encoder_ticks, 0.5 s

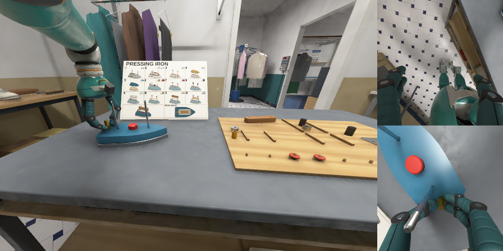R joints 105 -11 106 58 93 86 52, 613 -206 56, 0 -4 -100, -21 98 -4, 14, tips 0 -16 145, 12 16 146, -12 15 146. L joints 101 64 -44 119 -62 111 -4, 338 155 308, 0 0 -100, 0 -100 0, 126, tips 0 75 145, 12 -74 147, -12 -74 147. Torso joints 467. Base. Head -52 23. Camera 165 -73 212, 57 -72 -39, -78 -62 0
3243,1920,3250,2704,3108,3023,2636,14,0,-16,145,12,16,146,-12,15,146,3201,2772,1542,3404,1337,3316,2005,126,0,75,145,12,-74,147,-12,-74,147,467,0,0,2048,1461,2309

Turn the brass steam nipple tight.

3234,1922,3232,2694,3123,3033,1975,10,0,-15,145,12,13,146,-12,13,147,3201,2772,1542,3405,1337,3316,2005,126,0,75,145,12,-74,147,-12,-74,147,467,0,0,2048,1462,2309
